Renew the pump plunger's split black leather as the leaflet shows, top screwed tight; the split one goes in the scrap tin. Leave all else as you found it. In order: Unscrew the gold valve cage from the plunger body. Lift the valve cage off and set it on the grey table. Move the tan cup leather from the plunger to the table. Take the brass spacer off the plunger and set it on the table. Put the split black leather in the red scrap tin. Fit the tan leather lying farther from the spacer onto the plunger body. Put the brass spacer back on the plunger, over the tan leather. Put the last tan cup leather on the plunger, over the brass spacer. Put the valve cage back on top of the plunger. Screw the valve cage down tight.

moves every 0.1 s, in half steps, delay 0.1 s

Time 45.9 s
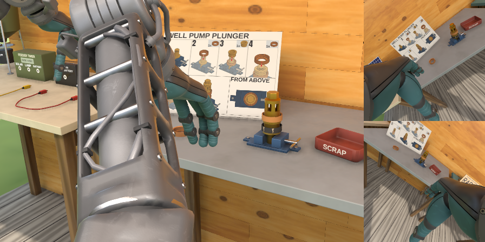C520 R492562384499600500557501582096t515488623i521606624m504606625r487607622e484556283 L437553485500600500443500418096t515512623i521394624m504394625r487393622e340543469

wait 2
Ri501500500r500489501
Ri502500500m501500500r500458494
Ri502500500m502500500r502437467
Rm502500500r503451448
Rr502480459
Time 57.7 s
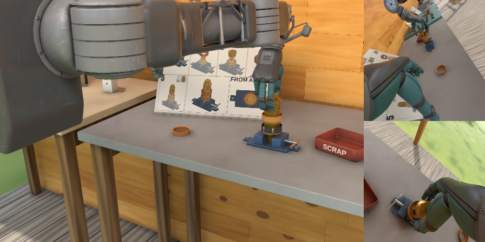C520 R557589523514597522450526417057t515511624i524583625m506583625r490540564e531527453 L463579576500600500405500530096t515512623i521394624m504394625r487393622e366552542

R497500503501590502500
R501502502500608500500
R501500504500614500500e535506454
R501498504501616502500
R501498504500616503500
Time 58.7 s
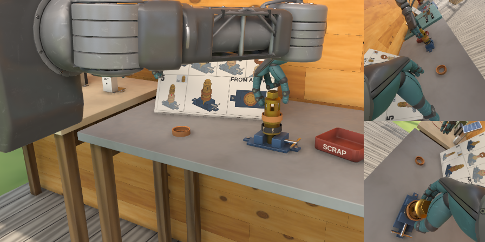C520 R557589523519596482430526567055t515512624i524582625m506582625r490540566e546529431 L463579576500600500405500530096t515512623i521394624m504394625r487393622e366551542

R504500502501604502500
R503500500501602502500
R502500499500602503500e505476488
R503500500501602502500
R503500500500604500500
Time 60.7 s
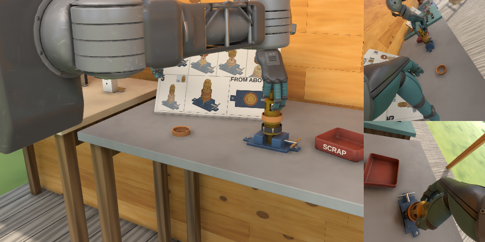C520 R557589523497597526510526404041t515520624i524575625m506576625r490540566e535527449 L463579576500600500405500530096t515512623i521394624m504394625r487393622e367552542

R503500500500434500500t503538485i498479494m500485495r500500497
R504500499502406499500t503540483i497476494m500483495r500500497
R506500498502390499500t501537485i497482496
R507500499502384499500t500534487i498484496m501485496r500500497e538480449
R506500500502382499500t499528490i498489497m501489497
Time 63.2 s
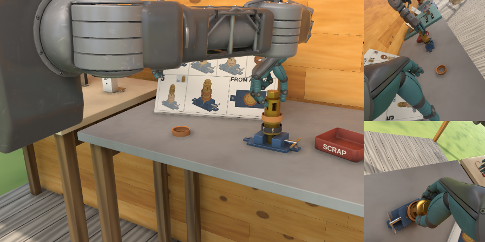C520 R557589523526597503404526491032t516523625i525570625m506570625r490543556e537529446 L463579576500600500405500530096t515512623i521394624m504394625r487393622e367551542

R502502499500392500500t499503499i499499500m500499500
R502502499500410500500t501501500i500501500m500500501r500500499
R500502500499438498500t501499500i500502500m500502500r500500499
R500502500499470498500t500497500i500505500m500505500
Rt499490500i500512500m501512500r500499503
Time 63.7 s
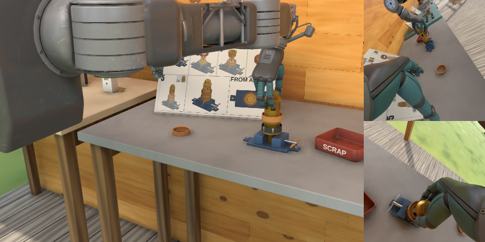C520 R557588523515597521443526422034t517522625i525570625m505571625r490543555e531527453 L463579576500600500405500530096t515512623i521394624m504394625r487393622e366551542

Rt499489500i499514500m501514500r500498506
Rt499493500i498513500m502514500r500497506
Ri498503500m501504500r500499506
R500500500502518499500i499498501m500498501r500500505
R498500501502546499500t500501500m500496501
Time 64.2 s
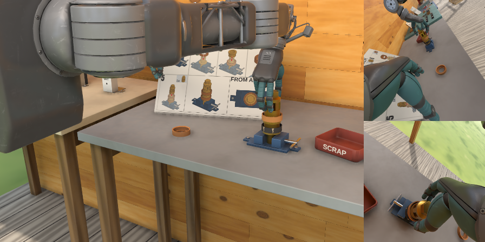C520 R557589523514597521446525420060t515511625i524586625m507586625r490540562e531527453 L463579576500600500405500530096t515512623i521394624m504394625r487393622e366551542

R498500501500574500500i500498500
R500500503500598500500e519504476
R500498503501610502500
R500498503501614502500
R500500503500614503500e544502441
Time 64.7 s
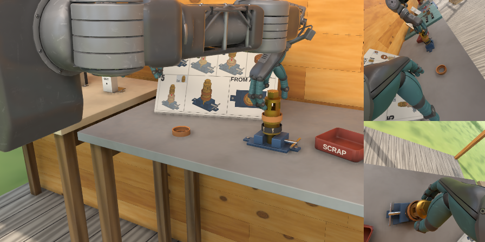C520 R557589523526596507407527475055t515512625i523582625m507582626r490540566e535528448 L463579576500600500405500530096t515512623i521394624m504394625r487393622e366551542

R501498504501616502500
R503498503501616502500
R503500503501614502500e535496433
R503500503501612502500
R503498503501608502500e522480449
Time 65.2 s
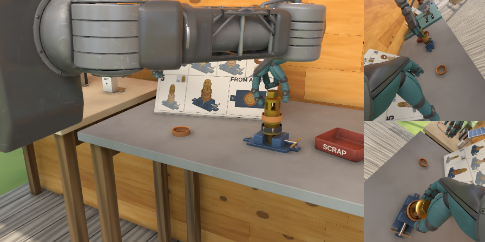C520 R557589523519596481432527569055t515512625i523582625m507582626r490540566e546529432 L463579576500600500405500530096t515512623i521394624m504394625r487393622e366551542

R503500500501604502500
R503498500501602502500
R501500502501600502500
R501500502501600502500e503478495
R503500500501602502500
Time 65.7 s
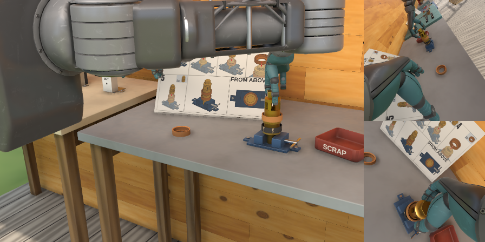C520 R557589523496597474517526595055t515512625i523582625m507582626r490540566e550524423 L463579576500600500405500530096t515512623i521394624m504394625r487393622e366551542

R504498499501606502500
R503500497500610503500e489484528
R500500497500614503500
R500500497500616500500
R500502497500616500500
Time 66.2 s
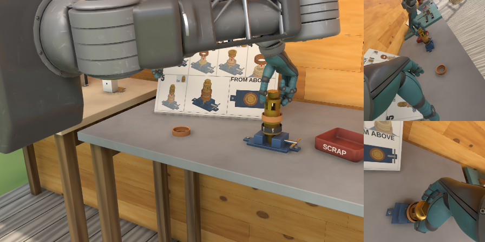C520 R557589523476597490589526538055t515512625i523582625m507582626r490540566e548520427 L463579576500600500405500530096t515512623i521394624m504394625r487393622e366552542

R500502497498614501500e473506552
R499500496500614503500
R497500497500616500500e471508552
R496504495498616501500
R496500498498614501500t500503500i500497500m500496500
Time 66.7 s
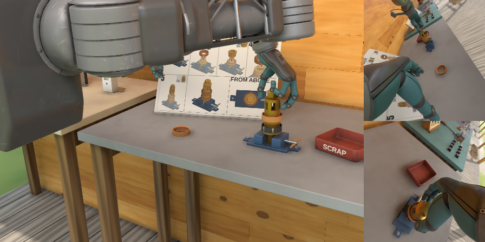C520 R557589523479596516577526441055t515512625i523582625m507582626r490540566e542522440 L463579576500600500405500530096t515512623i521394624m504394625r487393622e366551542

R497502497500598500500t500511500i500488500m500488500
R497500500500578500500t500507499i500496500m500496499e478510527
R499500498500548500500t500501500i500498500m500497500
Rt500503499i500497499m500497499
R501500502500480500500t502521495i499487498m499487497r500500498
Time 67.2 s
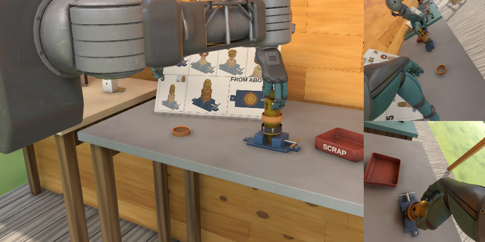C520 R557589523497597526512526404042t515519624i524576625m507575625r490540566e535526449 L463579576500600500405500530096t515512623i521394624m504394625r487393622e366552542

R501500502500448500500t503537487i498480495m499480493r500500497
R503500503500420500500t504542483i498478494m499480492r500500497e521486472
R503498503502398499500i498478494r500500497
R503498503502386499500i498477494m499481493r500500497e535480452
R503498503502386499500t502537485i499478494m499482493
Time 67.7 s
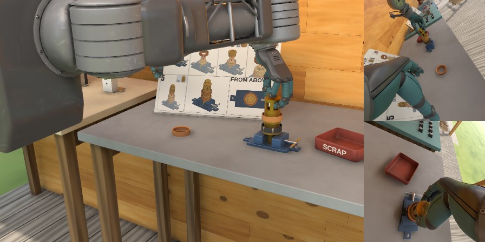C520 R557589523485597521558526423034t517523624i523574625m507570625r490540562e539523444 L463579576500600500405500530096t515512623i521394624m504394625r487393622e366551542

R503498503500386500500t501533489i499481496m499485495r500501497e532484449 Le500500500
R503498503500386500500t499527492i499485497m499489496
R503498503500386500500t499521495i499488498m499491498r500501497e525490449
R503498503501386502500t498515496i500491498m499494498
R501498502501384502500t498511498i500493499m500497499r500501498
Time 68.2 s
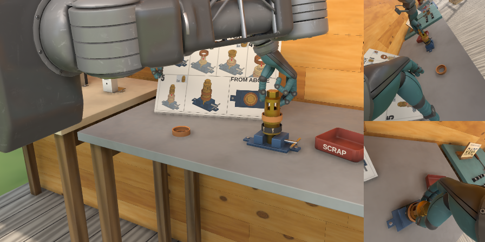C520 R556589524475597496596525513035t516522624i523573625m507570625r490542558e546520431 L463579576500600500405500530096t515512623i521394624m504394625r487393622e366552542

R501498502500386500500t498511498e516510463
R501498502502392499500t499515497i500491499m500495499
R501500502502396499500t500523494i499487497m499491497r500501500
R503498500500400500500t500525493i499487497m499491497e502512493
R503498500500402500500t500526493i499486497m499490497
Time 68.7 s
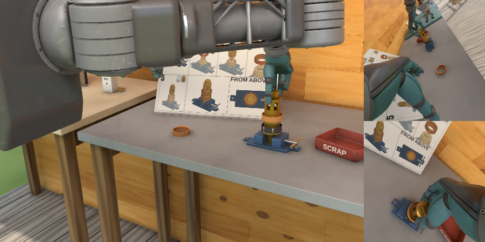C520 R556589523488597478547526584035t516521624i524573626m507570625r490543556e550523423 L463579576500600500405500530096t515512623i521394624m504394625r487393622e366551542

R503498500500400500500t499524494i499487497
R504498499500398500500m499491497
R504500499499396498500t498522494i499488497
R504500499499392498500t498520496i499489498m499493498e476512549
R504500499499388498500t497518496i499489498
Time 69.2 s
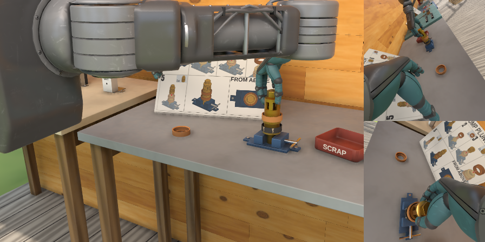C520 R556589523513597478452526584035t516521624i524573625m507569625r490543556e548528427 L463579576500600500405500530096t515512623i521394624m504394625r487393622e366551542

R504500499499386498500t497517496i499490498m499494498
R503502497499386498500t496516496
R504502499499386498500t496514497i499490498m499494498e453494572
R504502499499386498500t496515496i499489498
R504502499499384498500t497518496i498488498m499492498
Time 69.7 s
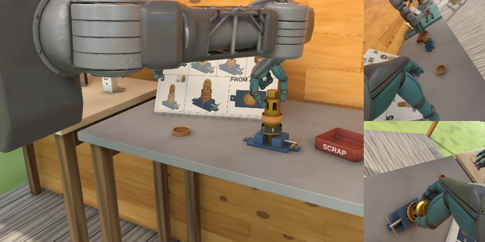C520 R556588523526597501403526501035t516522624i524574625m507570625r490543556e539529443 L463579576500600500405500530096t515512623i521394624m504394625r487393622e366551542

R504502499499388498500t498514497i499490498m500493498
R503502500499404496500t500505499i500497499m500498499
R501502502500426497500t501499500i501501500m500501500e490490513
R501502502499458498500t501497500i500503500m500503500
R498502501499484498500t500495500i500505500m500505500
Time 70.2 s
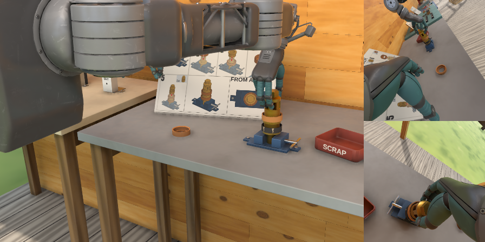C520 R557588523516596521440526424037t516521624i525575625m507571625r490543556e532527452 L463579576500600500405500530096t515512623i521394624m504394625r487393622e366551542

Rt499490500i499509500m500512500r500498504
Rt499493500i499507500m500512500r500499505
Ri499502500m499505500r500499505
Ri500498500r500499505
R500498500500516500500m500498500r500499505
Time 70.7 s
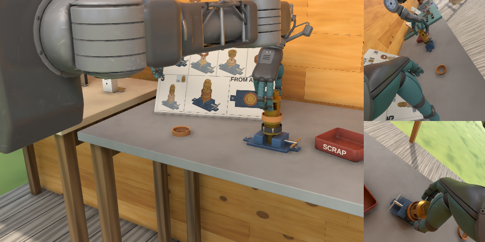C520 R557588523515597522446526420057t515512624i524584625m507584625r490542561e532527453 L463579576500600500405500530096t515512623i521394624m504394625r487393622e366552542

R500498500500544500500r500499504
R498500501500572500500
R498502504501596502500
R498500504501610502500e532504464
R501498502500614503500
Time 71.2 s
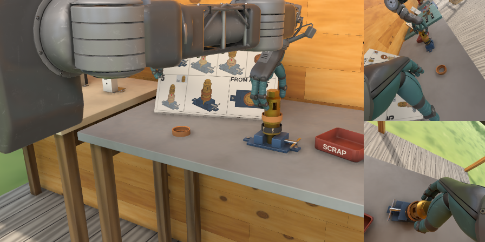C520 R557588523523596513415527455055t515512624i524582625m507582625r490540566e533528450 L463579576500600500405500530096t515512623i521394624m504394625r487393622e366552542

R501498502500614503500
R501502504501614502500e545502435
R501500504500614500500
R503498503501614502500
R503498503501612502500e530488443
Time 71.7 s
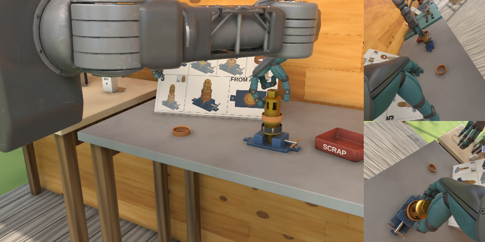C520 R557588523523596486418527551055t515512624i524582625m507582625r490540566e544528435 L463579576500600500405500530096t515512623i521394624m504394625r487393622e366551542

R501500502501608502500
R501500502501604502500
R503500500501602502500e512480474
R503500500501600502500
R503498500501600502500
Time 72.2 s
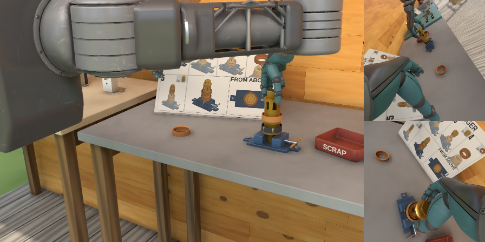C520 R557588523501596474498526596055t515512624i524582625m507582625r490540566e550525423 L463579576500600500405500530096t515512623i521394624m504394625r487393622e366551542

R503500500501600502500e498480507
R503500500501604502500
R502500499500610503500
R500502497500614503500e486492536
R500500497500616500500
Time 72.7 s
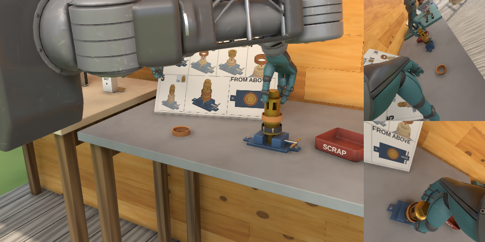C520 R557588523479597484577526558055t515512624i524582625m507582625r490540566e549520425 L463579576500600500405500530096t515512623i521394624m504394625r487393622e366551542

R502498499500616500500e478494548 Le498500501
R500500497500614500500
R499500496498614501500
R498502494500614503500e468510551
R497502497500614500500
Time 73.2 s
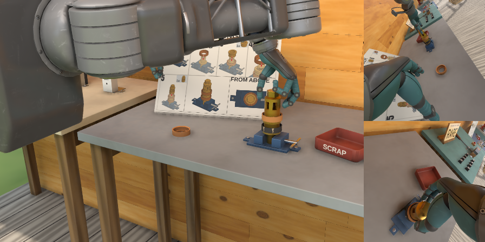C520 R557588523476597511588526461055t515512624i524582625m507582625r490540566e543521437 L463579576500600500405500530096t515512623i521394624m504394625r487393622e366551542

R499500498500614500500t500502500i500498500m500498500
R496502498498602501500t500509500i500491500m500491500
R496500498498582501500t500514499i499493500m500494499r500500499
R499500498500550500500t500504500i500495500m500495500r500499500
R500500500500520500500i500499500m499500500
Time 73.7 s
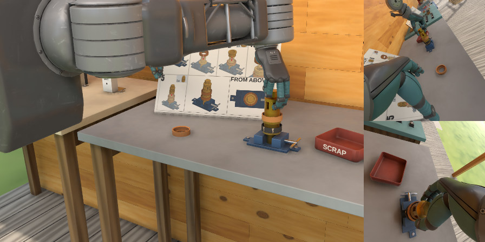C520 R557588523494597525520526406041t515519624i524575626m507576625r490540566e536525448 L463579576500600500405500530096t515512623i521394624m504394625r487393622e366551542

R500500500500484500500t502514497i499491498m499492498r500500499
R501500502500452500500t503533490i498484496m499484495r500500497e512486487
R504500502502422499500t504542483i498477493m500479492
R504498502502400499500i498478494r500500497
R503498503502390499500t502541483i498476493m499480493r500500497e532478454
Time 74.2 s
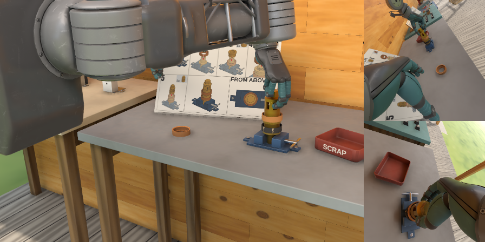C520 R557588523489597523541526413036t517522624i523573625m506573624r490540563e537523446 L463579576500600500405500530096t515512623i521394624m504394625r487393622e366552542

R504498505502386499500i498477494r500500497
R503498503502386499500t501538485i498478494m499482494r500500497
R503498503502386499500t500533488i499482496m500485495r500501497e530488446
R503498503500386500500t499528491i499485497m500488496
R503498503500386500500t498523494i500488498m500491498r500501498
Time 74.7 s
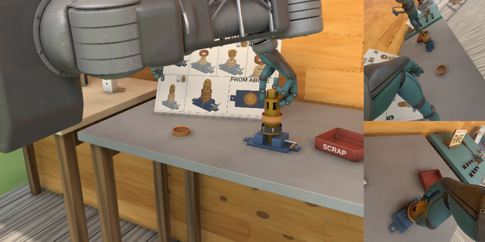C520 R556588523475597502596525491035t517522624i523573625m506572625r490540559e545519434 L463579576500600500405500530096t515512623i521394624m504394625r487393622e366551542

R503498503500386500500t498519495i499490498m500492498r500501498e519502455
R501498502500386500500t497516496i500491498m500494498
R501498502500390500500t497514497i499492499m499496499r500501499
R501498502501396502500t497517496i499491498m499494498r500502499
R503498500501400502500t499525493i499487497m499490497r500501500e503514492
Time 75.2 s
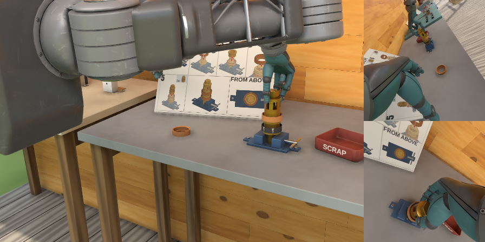C520 R556588523486597478556526578036t516521624i524573625m507572625r490542556e550521424 L463579576500600500405500530096t515512623i521394624m504394625r487393622e366552542

R503498500500402500500t499528492i499486497m499489497
R503498500500402500500t500529491i499485496m499488496
R504498499500400500500
R504498499500398500500t499528492i498486497m500489497
R504498499499392498500t498527492e478510548
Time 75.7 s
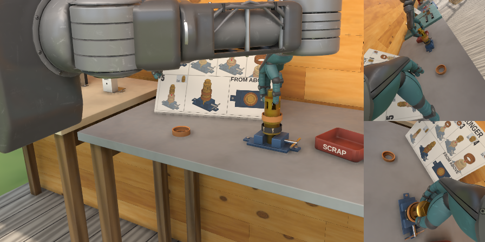C520 R556588523508597476471526592035t516522624i524572625m506572625r490543556e549526425 L463579576500600500405500530096t515512623i521394624m504394625r487393622e366551542

R504498499499388498500t497526492i498486497m499490497
R504500499499386498500t497523493i499487497m499491497
R504500499499386498500t496521494
R504500499499386498500t496520494i499487497m499491497e455496573
R503500500499386498500
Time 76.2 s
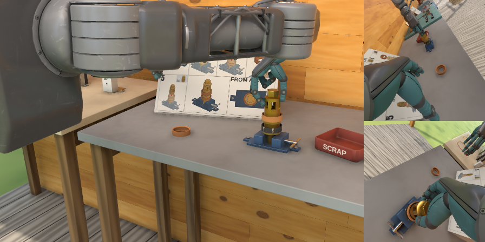C520 R556588523525597495406526524036t517522624i524574625m507573625r490543556e542529439 L463579576500600500405500530096t515512623i521394624m504394625r487393622e366551542

R503500500497386497500t497521494m499490497
R503500500497388497500t498518496i499488498m499491498
R501500502499402498500t499507499i500496500m500496500
R501500502500422497500t501499500i500501500m500501500e489486512
R498502501500454497500t501497500i500503500m500503500
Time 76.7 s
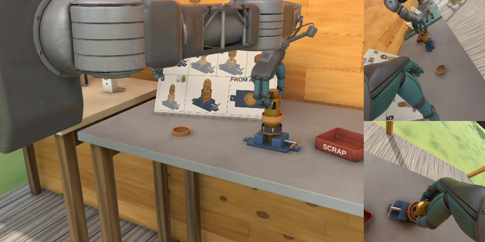C520 R557588523518597518430526434036t515522624i525574626m506573625r490543556e532528452 L463579576500600500405500530096t515512623i521394624m504394625r487393622e366551542

R498502501t500495500i500505500m500505500
Rt499490500i500508500m500509500r500498504
Rt499492500i499506500m500506500r500499505
Rt499496500i499502500m500503500r500499505
R500498500500506500500r500499506
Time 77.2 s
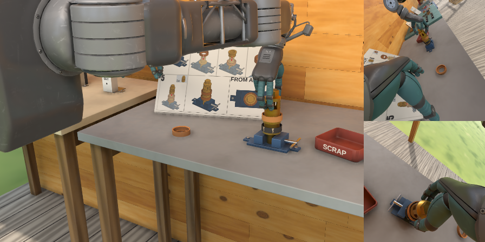C520 R557588523515596522445526421054t516513624i524583626m507582625r490541559e532526452 L463579576500600500405500530096t515512623i521394624m504394625r487393622e366551542

R500500500500530500500
R498500501498560501500
R498500501498588501500r500500501
R498500504501604502500r500500501
R500500503500612500500e541502452
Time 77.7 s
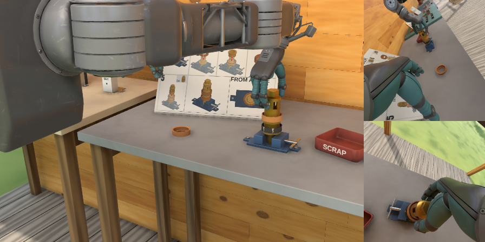C520 R557588523522597514418526449055t515512624i524582626m507582625r490540565e532527451 L463579576500600500405500530096t515512623i521394624m504394625r487393622e366551542

R500500503500614500500
R501498504501614502500
R501498504501614502500
R503500503501614502500e538496433
R501500502501612502500
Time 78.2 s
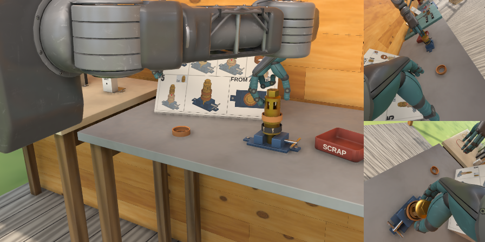C520 R557588523524596488415527545055t515512624i524582626m507582625r490540566e543529437 L463579576500600500405500530096t515512623i521394624m504394625r487393622e366551542

R504498502501608502500e525482447
R503500503501606502500
R503498503501602502500
R501500502501600502500e509478479
R503500500501600502500
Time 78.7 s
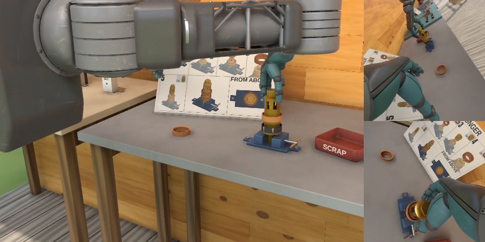C520 R557588523503597474490526596055t515512624i524582626m507582625r490540566e549525424 L463579576500600500405500530096t515512623i521394624m504394625r487393622e366551542

R502500499501600502500
R503500497500602503500e497482508
R502500499500606503500
R502500499500612500500e486482533
R502500499500614500500
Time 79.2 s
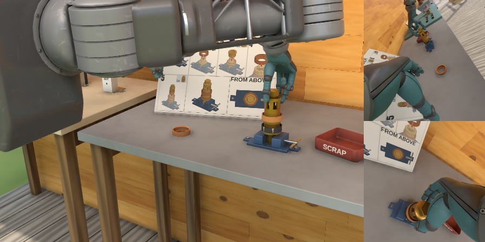C520 R557588523480596482571526565055t515512624i524582626m507582625r490540566e549520425 L463579576500600500405500530096t515512623i521394624m504394625r487393622e366551542

R503498497500614500500
R502500496501614502500
R499502496498614501500e472502553
R497502497498614501500
R496500498500614500500
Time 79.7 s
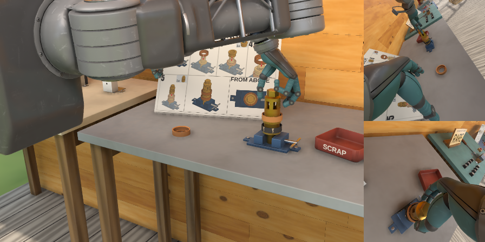C520 R557588523475596508592526470055t515512624i524582626m507582625r490540566e544519436 L463579576500600500405500530096t515512623i521394624m504394625r487393622e366551542

R496502495500614500500
R497500497498606501500t500510500i500491500m500491500e468516543
R497502497498590501500t500512500i500488500m500488500
R497500500500564500500t500504500i500498500m500499500
R499502498500532500500t501515497i499494498m499494498r500500498
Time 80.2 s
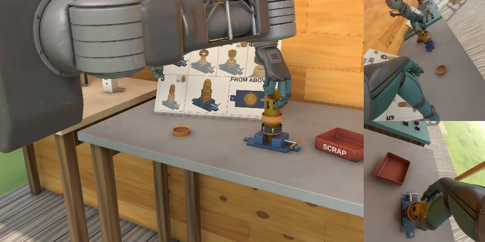C520 R557588523493597525527526407041t515519625i524575626m507575625r490540566e536523448 L463579576500600500405500530096t515512623i521394624m504394625r487393622e366551542

Rt503531490i498486496m499486495r500500497
Rt505542483i498479494m499479492r500500497
R500500500r500500497
Rt504542482i498478494m499478492r500500497
R500500500500490500500t504541483m499479493r500500497
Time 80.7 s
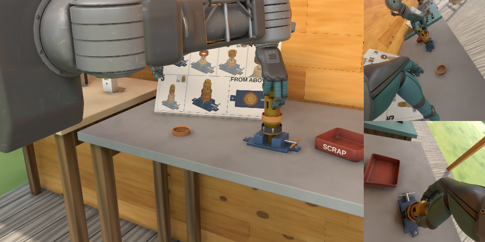C520 R557588523496597525513526404036t516523624i524573625m506574624r490540562e535524449 L463579576500600500405500530096t515512623i521394624m504394625r487393622e366551542

R502500499502464499500t503538485i498480495m499480494r500500497
R503500500503434500500t502533488i498483496m500483495r500501497e523482475
R504500502503406500500t500528491i499486497m500487496r500501497
R503500503502390499500t499521494i499489498m500490497
R503498503502384499500t498519495i500490498m500492498r500501498
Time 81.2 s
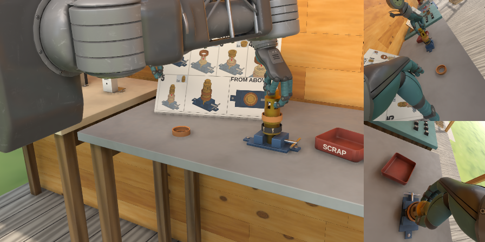C520 R557588523486597522553526419036t517522624i523573625m506573625r490541557e538522445 L463579576500600500405500530096t515512623i521394624m504394625r487393622e366551542

R503498503500384500500t498518495i500491498e531484450
R503498503500384500500t498521494i499489498m499491498r500502499
R501498504502384499500t499526493i499487498m499489497
R503498503502384499500t500531490i498485497m499486496e524494451
R501498502500384500500t500532489i499484496
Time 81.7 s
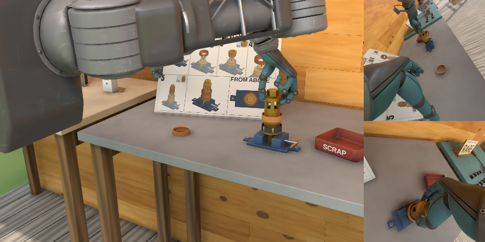C520 R556588524474597500597526498036t516522624i524573625m507573625r490543555e546519432 L463579576500600500405500530096t515512623i521394624m504394625r487393622e366551542

R501498502500386500500t500531490i499486497m499487496
R501498502501390502500t499528491i499487497m500488496e512510471
R503498500501396502500t499526492i499488497m500489496
R503498500500398500500t498524493i499490498m500490497
R503498500500400500500t498522494m499491497
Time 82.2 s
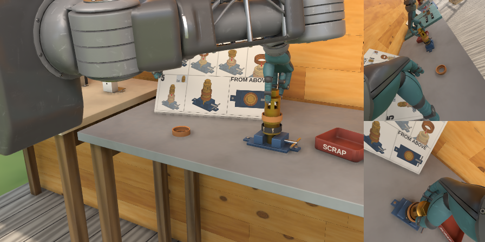C520 R556588523489597477543526587035t516522624i524572625m507572625r490544555e550520423 L463579576500600500405500530096t515512623i521394624m504394625r487393622e366552542

R503498500500400500500t498521494i499491498m499492497
R503498500500398500500t498520495m499492498e490518525
R503498500499396498500
R503500500499394498500t498523494i499489498m499490497
R503500500498388501500
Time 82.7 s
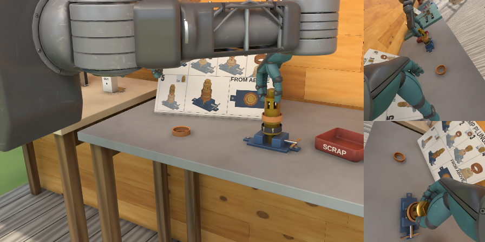C520 R556588523513597477455526586036t517522624i524573625m507572625r490544555e548526427 L463579576500600500405500530096t515512623i521394624m504394625r487393622e366550542

R504498499498384501500t497525493i499488498e463506574
R500500497499384498500t498523493m499489496
R500496497499392498500
R500492497499410498500
R503490500499438498500
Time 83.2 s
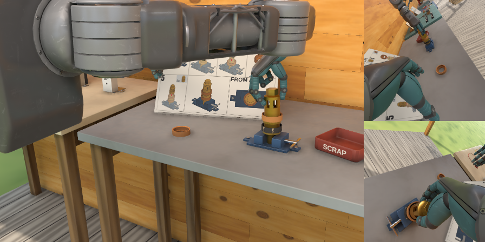C520 R556587523526597499404526506035t514524624i524574625m507574625r490544555e540528442 L463579576500600500405500530096t515512623i521394624m504394625r487393622e366551542

R503490500500470500500
Rt503521494i498487497m499486496
hold
R498498501t504519495i498488497m499487496
R498494501
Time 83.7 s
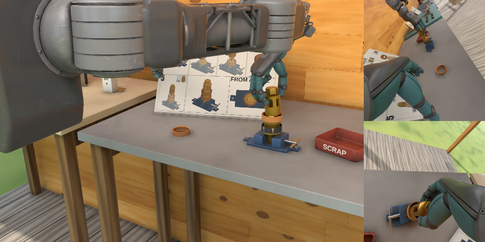C520 R557586523525597507406526478034t513524624i524573626m507574626r490544555e536528447 L463579576500600500405500530096t515512623i521394624m504394625r487393622e366551542

R500488500
R503482497500508500500t502518495m500489496
R505482490500522500500e519488479
R510484478500544500500t502519495e536490453
R520492462498568501500t502521494e548496421
